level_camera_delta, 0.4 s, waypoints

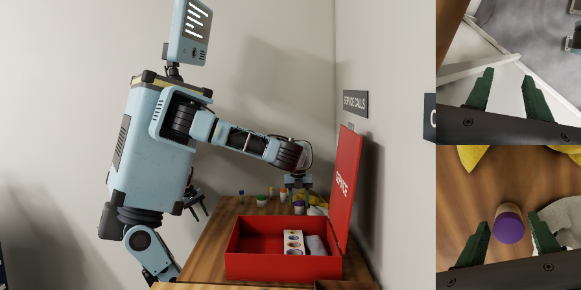R 308 482 1358, 1 100 1, 98 -1 -18, 52. L -112 578 1531, 41 91 -7, -90 39 -20, 39. Base. Camera 1285, -1 16 99, 100 6 0

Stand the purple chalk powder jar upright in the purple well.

R500500500500500500494 L500500500500500500500 B500500500
